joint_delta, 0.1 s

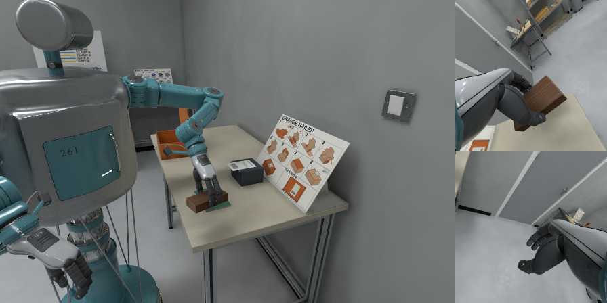R joints 15 5 0 133 -164 99 173, 445 -201 913, 8 3 -100, 95 30 8, 38, tips 15 20 125, 21 73 125, 4 73 125. L joints 77 64 -90 133 33 -62 67, 449 203 913, 8 -3 -100, -96 26 -9, 54, tips 14 -12 124, 22 -81 125, 4 -82 125. Torso joints 299. Base. Camera 911 -303 1366, -55 73 -40, 80 60 1

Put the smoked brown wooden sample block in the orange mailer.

R498500500503499500500501t500500500i500500500m500501501 L500502500503498500501485t502472495i499516498m500511498 B456492510
